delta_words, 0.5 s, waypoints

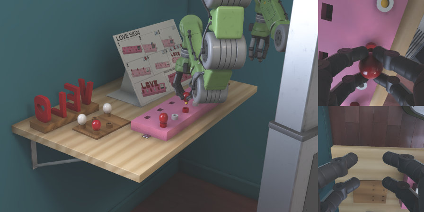R 437 557 1842, 0 100 0, -49 0 -87, 30, tips 18 -23 146, 18 23 147, -18 23 146, -18 -23 147. L 126 630 1564, 0 100 0, 94 0 -33, 4, tips 19 9 145, 18 -11 146, -18 -10 146, -18 11 146. Base. Camera 732, 2 40 92, 100 -4 0

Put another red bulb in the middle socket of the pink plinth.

R right 0 close 1i500500500m500501500r500500500 L left 1 down 25 near 2 cw 3 close 4t500495498i500508497m500509497r500491496 B500500500
